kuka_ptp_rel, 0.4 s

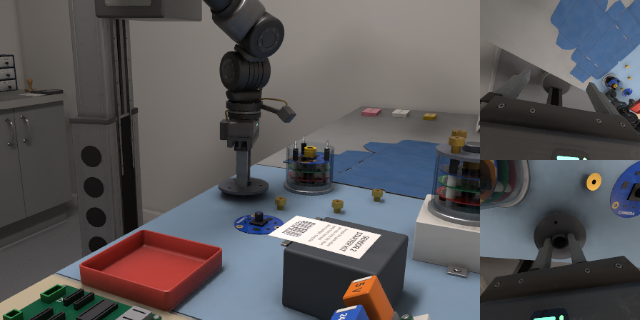R joints 72 61 -113 111 -56 -21 -46, 364 -407 856, -1 0 -100, 3 -100 0, 31. L joints 121 -4 -127 57 -75 47 146, 627 90 1248, 0 0 -100, 0 -100 0, 110. Torso joints 863. Base. Camera 515 -1281 1130, -17 95 -26, 98 18 1

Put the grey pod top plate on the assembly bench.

R: PTP_REL {A1 -2.03, A2 -0.92, A3 -0.13, A4 -2.55, A5 2.30, A6 -0.13, A7 -1.89}
R: GRIP(24.8)
L: PTP_REL {A1 -0.09, A2 -0.30, A3 -0.34, A4 -0.50, A5 0.02, A6 0.33, A7 -0.23}
